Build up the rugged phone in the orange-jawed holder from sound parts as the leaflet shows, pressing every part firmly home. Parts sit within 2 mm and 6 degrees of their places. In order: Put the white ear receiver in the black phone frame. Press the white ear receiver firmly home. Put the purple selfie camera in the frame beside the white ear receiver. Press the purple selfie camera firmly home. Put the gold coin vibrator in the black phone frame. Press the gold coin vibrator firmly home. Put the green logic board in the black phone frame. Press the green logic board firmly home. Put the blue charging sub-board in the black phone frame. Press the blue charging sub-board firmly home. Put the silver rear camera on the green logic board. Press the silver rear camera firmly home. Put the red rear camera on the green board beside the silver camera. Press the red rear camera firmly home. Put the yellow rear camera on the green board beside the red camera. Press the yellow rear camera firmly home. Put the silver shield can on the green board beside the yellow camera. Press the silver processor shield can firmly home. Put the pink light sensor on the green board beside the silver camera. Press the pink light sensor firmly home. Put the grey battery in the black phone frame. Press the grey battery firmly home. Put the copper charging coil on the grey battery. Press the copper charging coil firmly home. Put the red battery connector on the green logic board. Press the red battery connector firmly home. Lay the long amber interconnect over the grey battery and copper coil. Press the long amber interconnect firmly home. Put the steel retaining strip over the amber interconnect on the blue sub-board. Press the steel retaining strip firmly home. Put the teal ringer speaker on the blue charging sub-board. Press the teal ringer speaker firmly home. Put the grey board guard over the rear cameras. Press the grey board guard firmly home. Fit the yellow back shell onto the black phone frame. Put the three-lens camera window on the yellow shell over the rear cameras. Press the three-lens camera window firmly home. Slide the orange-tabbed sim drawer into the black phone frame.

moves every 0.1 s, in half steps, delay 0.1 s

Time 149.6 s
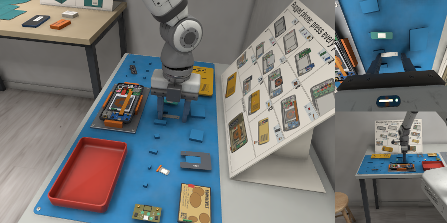C539 R511601371500600500599500486052e457470346

R511502496
R513502498
R513502498
R513502498
R511502496
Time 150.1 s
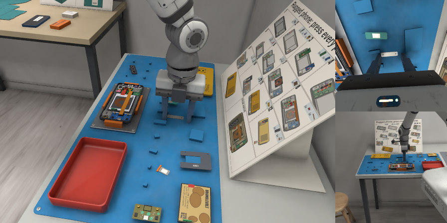C539 R514601370500600500599500486052e458471346

hold
hold
hold
R498500499
R497500500
R497496500
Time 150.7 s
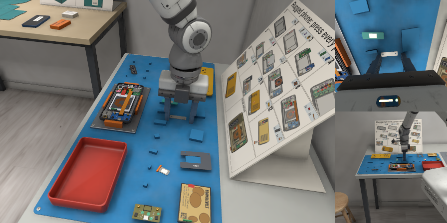C539 R515601370500600500599500485053e459472346

R497490500500500500460
R499480504500500500460
R499474510500500500460
R500482527500500500460
R503496542
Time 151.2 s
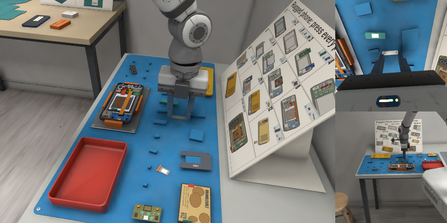C539 R514597371500600500599500485028e457469346

R502512534
R501518514
R499512502
hold
hold
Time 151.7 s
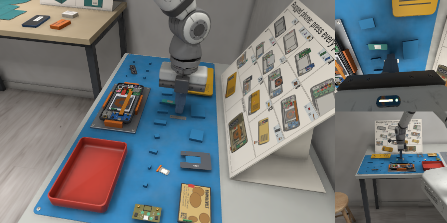C539 R515599377500600500599500485000e457472349

hold
R500504500
R500506500
R500508500
R500506500
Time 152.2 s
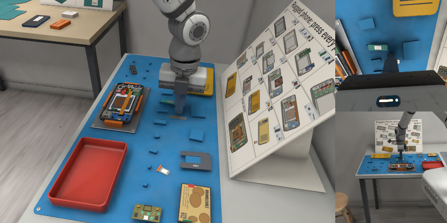C539 R515600377500600500599500485000e458473349

R498506499
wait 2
R500502497
R498502493
R498502487
R498502485
